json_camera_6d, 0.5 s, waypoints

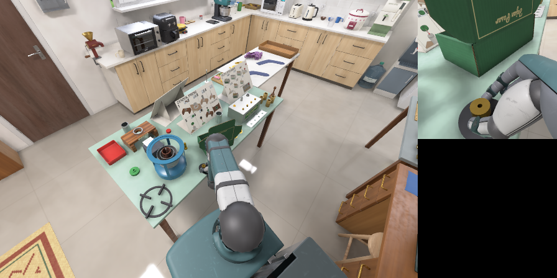R -32 192 1200, -60 9 79, 60 -60 53, 16, tips 15 24 124, 15 66 125, 7 44 63. Base. Camera 1063, 0 -66 -76
{"arm": {"position": [-0.032, 0.192, 1.200], "rotation": [-0.524, -0.795, -0.306, 0.602, -0.600, 0.527], "gripper": 0.016, "thumb": [0.015, 0.024, 0.124], "index": [0.015, 0.066, 0.125], "middle": [0.007, 0.044, 0.063]}, "base": [0.000, 0.000, 0.000]}

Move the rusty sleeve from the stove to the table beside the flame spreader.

{"arm": {"position": [-0.085, 0.106, 1.041], "rotation": [-0.630, -0.715, -0.303, 0.475, -0.664, 0.578], "gripper": 0.057, "thumb": [0.015, -0.002, 0.124], "index": [0.015, 0.096, 0.125], "middle": [0.007, 0.043, 0.073]}, "base": [0.000, 0.000, 0.000]}
